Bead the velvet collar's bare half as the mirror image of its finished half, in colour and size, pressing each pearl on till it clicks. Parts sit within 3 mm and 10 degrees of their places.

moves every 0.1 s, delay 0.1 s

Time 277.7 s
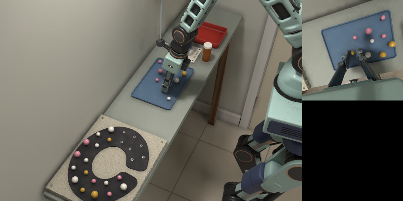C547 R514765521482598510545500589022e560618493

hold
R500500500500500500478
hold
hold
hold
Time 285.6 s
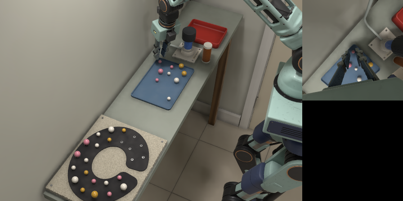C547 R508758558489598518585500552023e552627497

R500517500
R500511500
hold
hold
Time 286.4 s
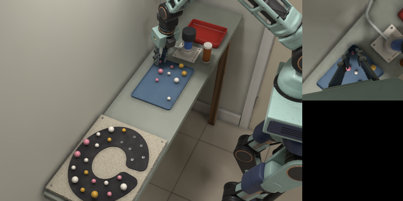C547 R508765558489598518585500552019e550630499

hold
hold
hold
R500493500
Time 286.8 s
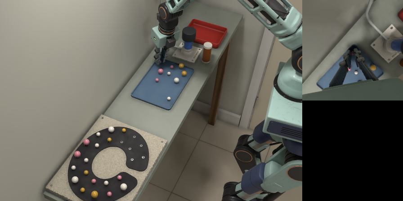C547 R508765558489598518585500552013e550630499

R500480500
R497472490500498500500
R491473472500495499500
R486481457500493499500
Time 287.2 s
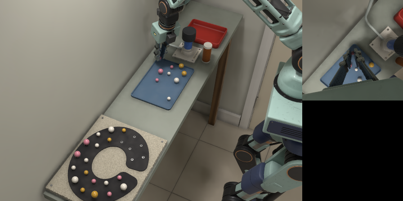C547 R507756555488598518584500554013e554624493

R483491450500492499500
R483498449500492500500
R482500449500492500500
R483500448499492500500e500499471
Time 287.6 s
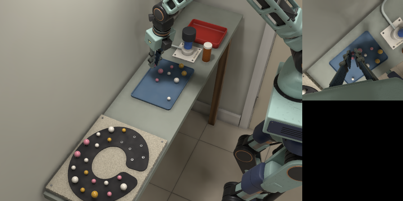C547 R499752531487598516576499565013e555621480

R483500448499492500500
R483501448499492500500
R483501448500492500500
R483500449500491500500
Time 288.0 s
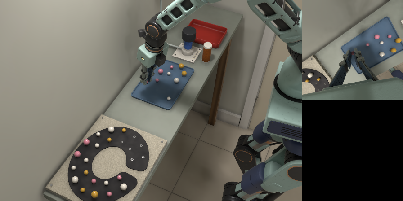C547 R493752511485598514569500572013e555621467

R483500448500491500500
R483500448499492500500
R482500447499492501500
R482500447499492501500
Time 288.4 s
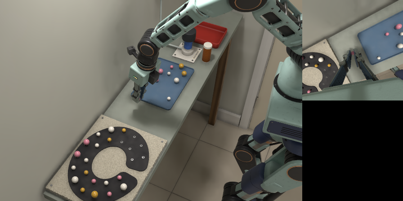C547 R485752489484598512559500581013e556623457

R483500448500492500500
R483502449500492500500
R483504449500492500500
R485509456499493500500
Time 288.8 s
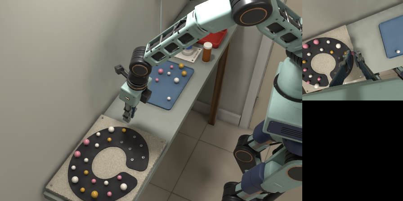C547 R478753466482598511549499587013e556627447

R489515467
R494515481
R498508492500500501500
R500501499
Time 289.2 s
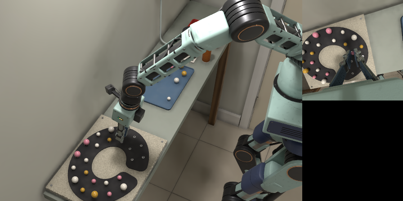C547 R474758454482598509545500589013e553633442

hold
hold
hold
R500502500
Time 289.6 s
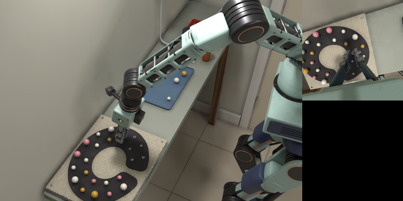C547 R474758454481598509545500589013e553632443

R499503500
R499505500
R500506500
hold
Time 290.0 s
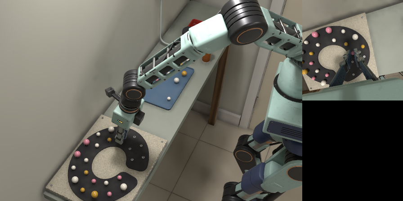C547 R474760454481598509545500589013e553634442

R500502500
hold
hold
R500509500
R500516500
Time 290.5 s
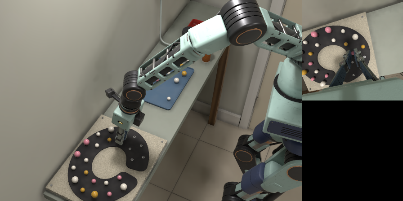C547 R474760454481598509545500589013e552634442

R500516500
R500516500
hold
hold
R500507500
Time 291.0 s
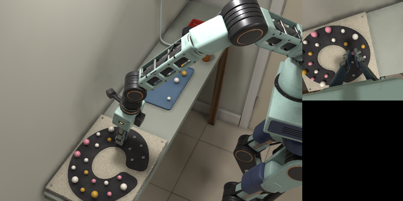C547 R474761454480598509545500589013e552634442

R500500500
R500498500
hold
hold
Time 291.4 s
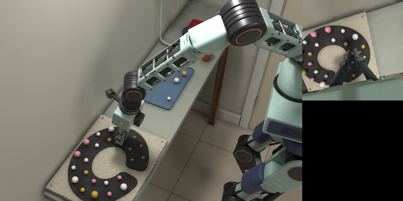C547 R474761454481598510545500589013e552634442

R500498500500500500516
hold
hold
hold
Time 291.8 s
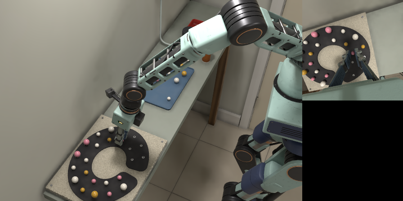C547 R474760454481598510545500589029e553634442

hold
hold
R502493502
R504481506e509488501
R511476517
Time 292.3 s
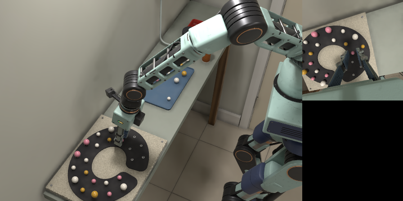C547 R474758455481598510545500589029e554631443

R521482531
R529490543
R532496547
R532499546
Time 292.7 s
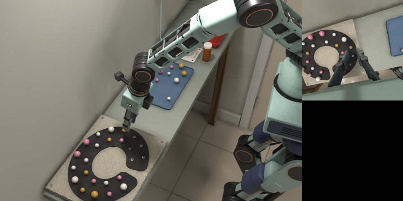C547 R484751469481598509545500589029e560621452

R531500546
R531500546
R531500546
R532500547
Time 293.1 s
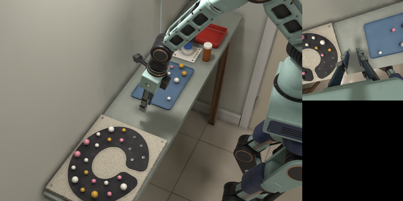C547 R498751489481598509545500589029e564614466

R532500547
R532501547
R532501547
R531500546
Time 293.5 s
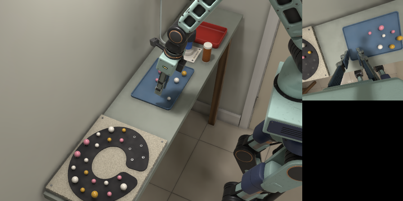C547 R511751509481598509545501589029e569610481

R532500547
R532501546500500499500e512498529
R532504546
R527510540
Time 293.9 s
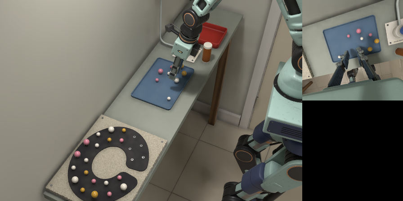C547 R525751529481598509545500589029e575609495

R520517529
R512517517
hold
hold
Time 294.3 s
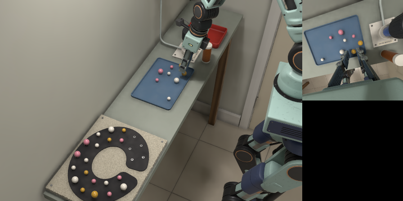C547 R533757540481598509545501589029e575611505

hold
R500500500
R500505500
R500513500
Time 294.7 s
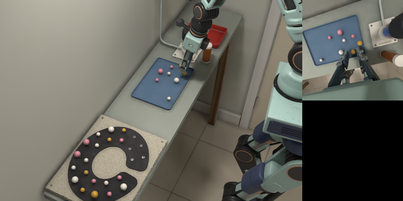C547 R532757540481598509545500589029e575612505

R499516500
R500515500
R500509500
R500504499
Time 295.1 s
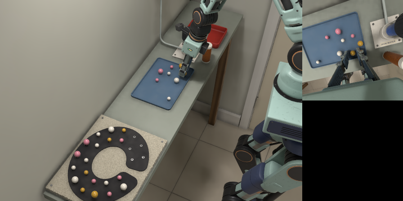C547 R532764540482598509545500589029e572615510

R500501500
hold
hold
R500500500500500500471
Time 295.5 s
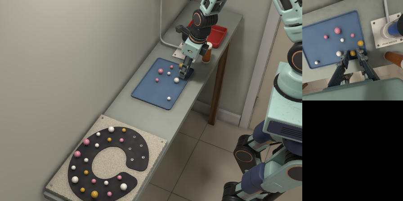C547 R532764540481598509545500589029e572615510

hold
hold
hold
hold
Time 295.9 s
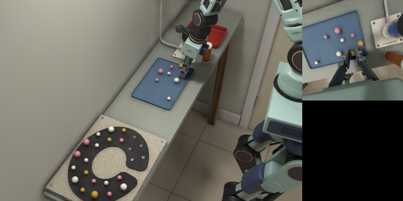C547 R532764540481598509545500589019e572615510

hold
R500493500
R500481500
R495473492
